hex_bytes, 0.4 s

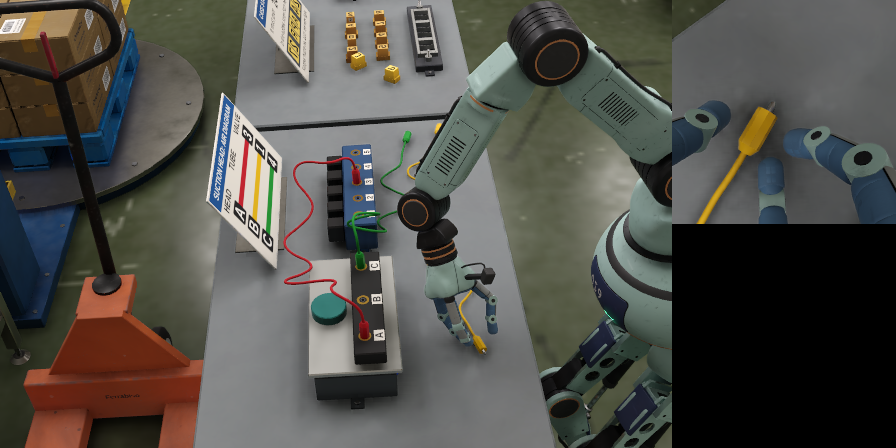R 148 1232 1078, 27 85 -46, -92 9 -37, 34, tips 0 -47 149, 8 4 147, -20 1 150. Base. Camera 1266, -5 66 75, 100 7 0

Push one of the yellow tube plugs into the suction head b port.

8117FC7E3800800800DA18008587E580080080087C82D7DA800800800
